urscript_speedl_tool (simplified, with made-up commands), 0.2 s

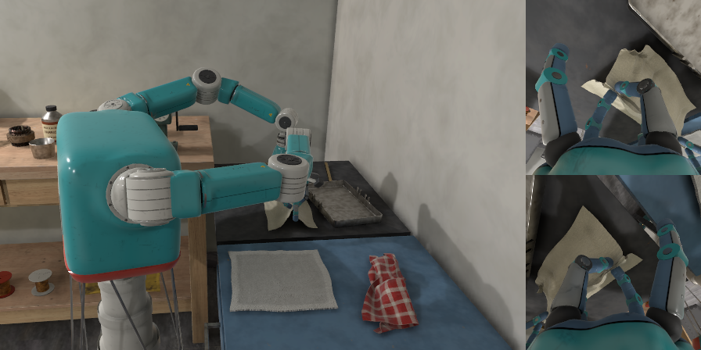R 106 625 1244, -3 100 -1, -100 -3 -9, 0, tips 0 -9 120, 75 0 122, 0 4 118, -76 0 121. L 87 626 1453, -2 100 0, 100 2 8, 0, tips 0 12 120, 76 0 121, 0 -2 118, -85 0 118. Base. Camera 698, 1 39 92, 100 -3 0

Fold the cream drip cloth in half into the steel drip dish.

right: speedl(in_tool([0.001, -0.063, -0.160, 0.04, 0.00, 0.01]), a=5)
right: rq_move(255)
right: set_thumb([0.000, 0.000, 0.000])
right: set_index([0.000, 0.000, 0.000])
right: set_middle([0.000, 0.000, 0.000])
right: set_ring([0.000, 0.000, 0.000])
left: speedl(in_tool([-0.001, 0.065, -0.157, -0.04, -0.03, 0.00]), a=5)
left: rq_move(255)
left: set_thumb([0.000, 0.000, 0.000])
left: set_index([0.000, 0.000, 0.000])
left: set_middle([0.000, 0.006, -0.001])
left: set_ring([0.000, 0.000, 0.000])
set_base([0.000, 0.000, 0.00])
